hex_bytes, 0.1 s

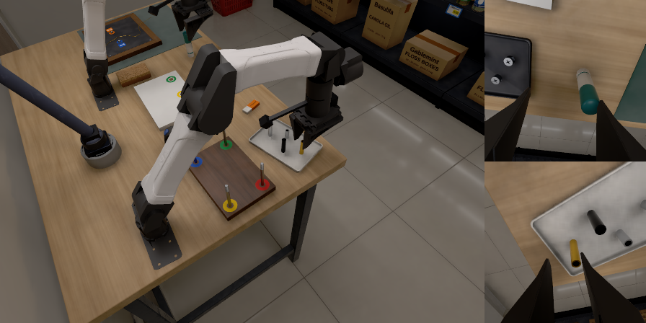R 113 599 516, 7 100 4, -48 0 88, 34. L -236 558 1002, 3 100 1, -51 0 86, 75. Camera 1474, -5 79 61, 100 6 0

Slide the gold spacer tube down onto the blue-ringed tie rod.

7CB8258178037F77FC8B7800800800800800800000
